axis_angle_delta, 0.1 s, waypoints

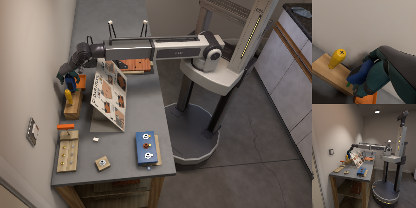R 708 -457 185, -2 1 -100, 71 -71 -2, 67, tips 15 7 122, 21 89 123, 4 88 123, -12 88 120, -28 89 104. Base. Camera 1139 450 1192, -50 -36 -79, -65 76 7

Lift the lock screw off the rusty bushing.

position: -0.1 0.0 3.8; gripper: 6.8; thumb: 0.0 0.0 0.0; index: 0.0 0.0 0.0; middle: 0.0 0.0 0.0; ring: 0.0 0.0 0.0; little: 0.0 0.0 0.0
base: 0.0 0.0 0.0
